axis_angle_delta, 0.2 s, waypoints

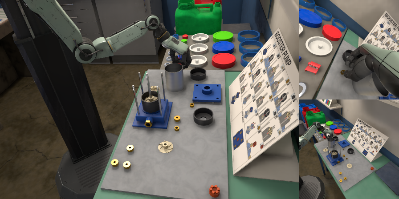R 231 560 874, -1 0 -100, 77 64 -1, 19, tips 19 37 149, 31 75 150, 8 75 150, -13 49 80. Base. Camera 1186 -53 1548, -73 31 -61, 48 87 -13

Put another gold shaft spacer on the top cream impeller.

position: 0.2 -0.2 -1.2; rotation: 0.13 -0.14 0.98 1.3; gripper: 2.4; thumb: 0.0 -0.3 0.0; index: 0.0 0.3 0.0; middle: 0.0 0.3 0.0; ring: 0.0 0.0 -0.1
base: 0.0 0.0 0.0
